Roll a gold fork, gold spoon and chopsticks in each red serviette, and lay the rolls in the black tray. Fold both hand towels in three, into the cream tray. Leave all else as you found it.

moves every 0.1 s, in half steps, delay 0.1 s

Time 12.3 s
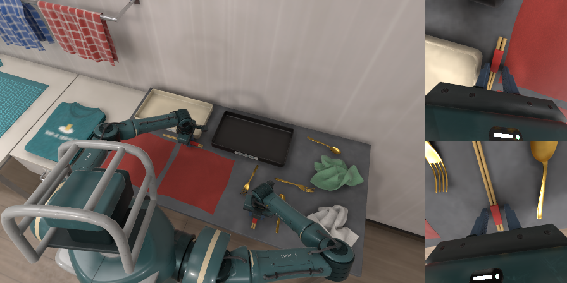C557 R533781343500600500595500470036e570696285 L462781430503599510468510406027e396707390

L501502502
hold
R500506500499500498494 L500500500500500500494
hold
hold
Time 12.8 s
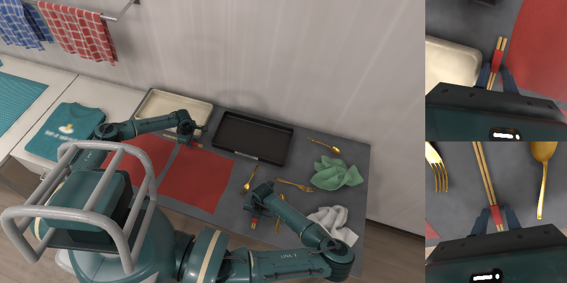C557 R532781343500600500595500470034e570696285 L462781430504599510468510406027e396707390

R504506499500502500494
hold
R503506501499500498494 L500500500500500500494
hold
R502506499499500498494 L501500502500500500494
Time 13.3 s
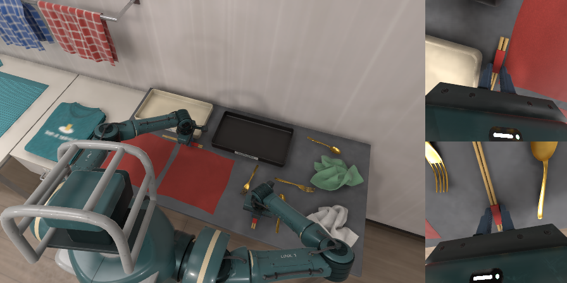C557 R532781343500600500595500469018e570696285 L461781430504599510468511406017e396707390

hold
L502502499500500500494
L502502499
R504506500500500500494
Re500496504
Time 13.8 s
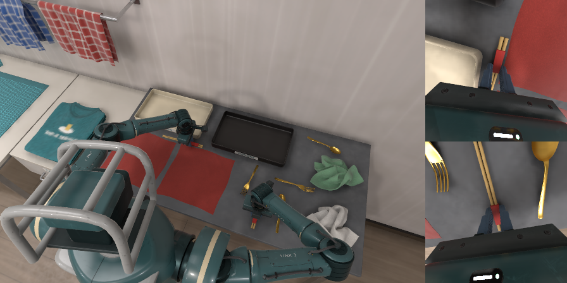C557 R532781343500600500595500469016e570696285 L462781430504599510468511406016e396707390

hold
hold
R496478501 L499476498
R489452504 L498450494
R480444508 L496442491
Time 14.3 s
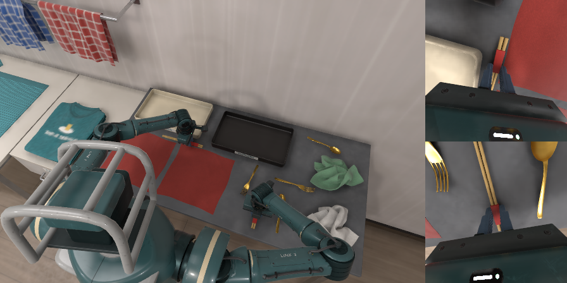C557 R532779343500600500595500469016e570695285 L461779430504599510468511406016e395706390

R476452510 L496454489
R474472510500502500500 L496474489
R472492511500504500500 L491492488
R468500512500508500500 L487500488
R465500516500512500500 L484500487
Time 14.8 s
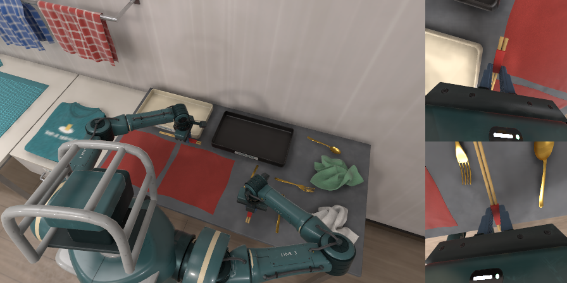C557 R526769346500600500595500468016e570693289 L460769427504599510468511406016e390702392

R462500517500516500500e492498544 L479502485e475492503
R460502518500518500500 L474502484
R456500519500520500500 L470500484
R454500520500524500500 L469500482
R452500521500526500500 L467502481499502503500
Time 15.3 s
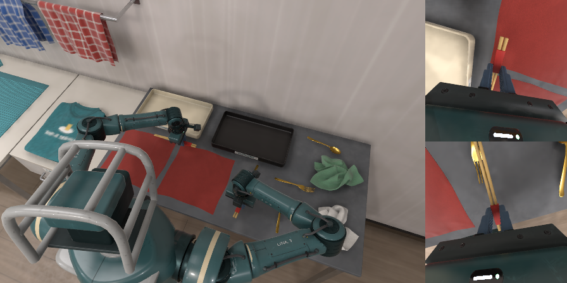C557 R515769350500600500589500454016e567693301 L454769423504599510468511406016e382700392

R450500522500528500500 L463502482
R451500523501532502500 L460500481
R449500524503534501500 L458500480
R447502525502534499500 L458502480
R447500525500534500500e467506554 L458502480
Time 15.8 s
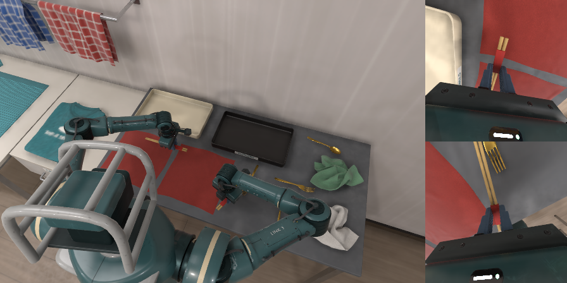C557 R501769356500600500572500431016e561696314 L444769418503599510467511406016e371700391

R449500524500536500500e465502553 L456500481
R449500524500538500500 L456500481
R447500525500536500500 L456502481
R449500524501536502500 L456500481
R451500523503536501500 L458500480
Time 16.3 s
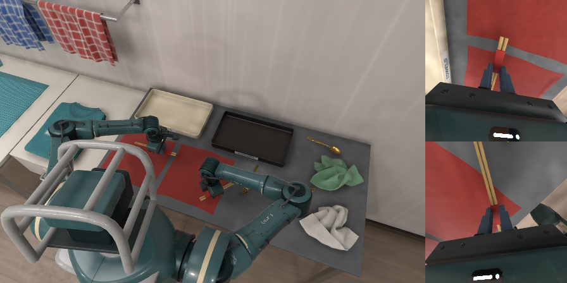C557 R487769363500600500545499410016e551699328 L432770412503599510467511406016e359699388

R450500522502536499500 L460500479500502500500
R451500523500536500500 L460500479
R455500522500534500500 L460500481
R459500521500532500500 L463502482
R461500520502530499500 L465502482
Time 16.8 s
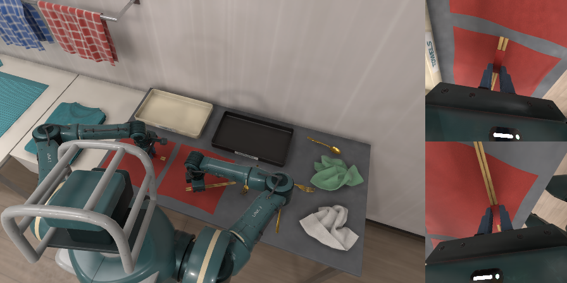C557 R473769369500600500512500401016e541702338 L421769407503599510466511407016e347698383

R462500517502528499500 L469500482
R465500516501526502500 L472500483
R469500514501522502500 L474500482
R473500513500520500500 L476500484
R475500512500516500500e474534506 L482500486
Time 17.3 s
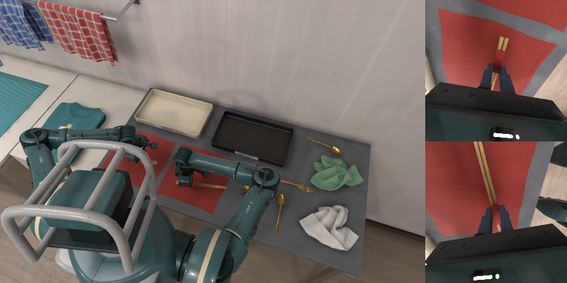C557 R463769373500600500486500401016e532705343 L412769402503599510466511407016e339698378

R478502511500514500500e476568492 L486502486
R485508506500512500500e477574485 L490506487
R487512505502510499500e478560487 L490512487
R487520505502508499500e479546489 L492520486e494500496
R489528504500508500500e477538492 L493528488
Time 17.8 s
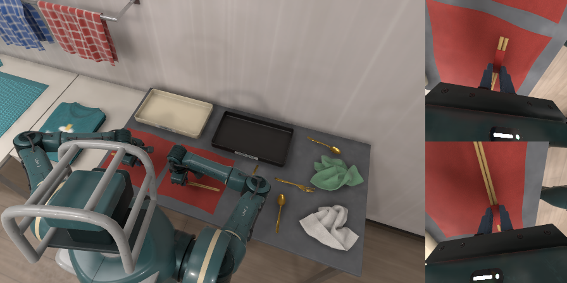C557 R458771376500600500473500404016e525719342 L408771398503599510466511407016e336698375

R491532504500506500500e481534490 L494530491
R493532503500506500500e484530491 L494532490
R493526503502506499500e486526491 L494526491
R493520503e488522492 L495522493
R496512500500502500500
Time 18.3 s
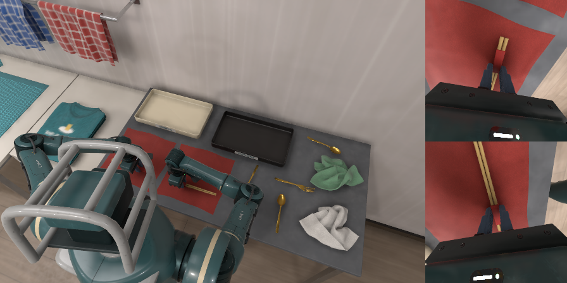C557 R455779377500600500466500406016e520729339 L407779395503599510466510407016e335700374

L500504500
R500500500
hold
R500500500500500500515 L500500500500500500515
R500500500500500500512 L500500500500500500512
